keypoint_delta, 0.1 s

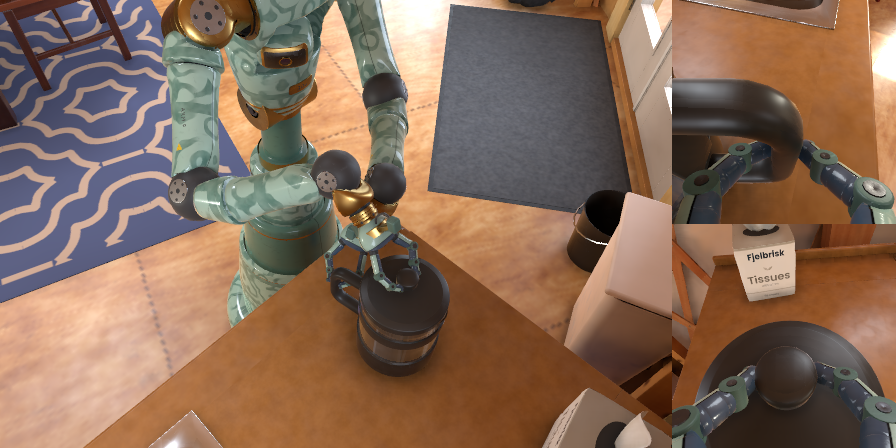R 102 634 395, 57 58 -58, -71 0 -70, 24, tips 0 -17 95, 0 18 96. L 6 744 460, -44 57 -69, -84 0 54, 11, tips 0 12 97, 0 -10 97. Camera 827, 0 79 61, 100 -1 0

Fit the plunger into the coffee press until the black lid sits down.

R500501499489500490511500511t500517494i500473487 L500500500509500494491500506t500498499i500503499
